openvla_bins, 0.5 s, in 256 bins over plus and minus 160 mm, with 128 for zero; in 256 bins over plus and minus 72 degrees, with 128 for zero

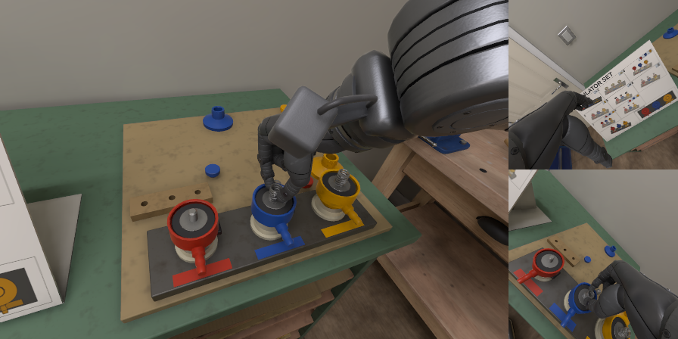R 30 23 319, -9 73 68, -55 -60 58, 5, tips 16 32 125, 16 59 126, 7 45 63, -10 42 56, -22 42 51. L -449 5 -49, -9 73 68, 36 66 -66, 96, tips 15 12 123, 21 -106 124, 4 -106 125, -13 -107 122, -28 -104 102. Base. Head -22 30. Camera 345, 9 -73 -68

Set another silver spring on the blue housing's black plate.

128 128 128 129 126 126 22 128 118 130 127 137 130 128 128 128 128 128 128 128 128 128 128 128 128 128 128 128 255 128 128 128 128 128 128 128 128 128 128 128 128 128 128 128 128 128 128 128 128
